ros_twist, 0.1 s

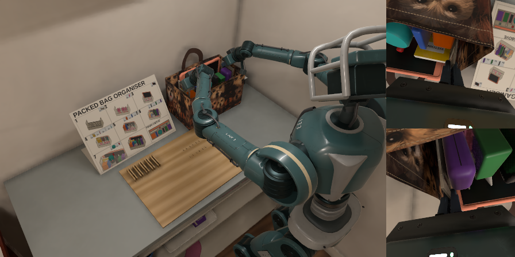R 759 -244 212, 67 -2 -74, 2 100 -1, 4. L 733 32 215, 67 -2 -74, 2 100 -1, 4. Base. Camera -180 720 1102, 54 -44 -72, -62 -78 1

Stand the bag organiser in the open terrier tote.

right_twist: {linear: {x: 0.005, y: -0.001, z: -0.098}, angular: {x: 0.00, y: 0.00, z: 0.00}}
right_gripper: {position: 0.000}
left_twist: {linear: {x: -0.001, y: 0.013, z: -0.101}, angular: {x: 0.00, y: 0.00, z: 0.00}}
left_gripper: {position: 0.000}
cmd_vel: {linear: {x: 0.000, y: 0.000}, angular: {z: 0.00}}
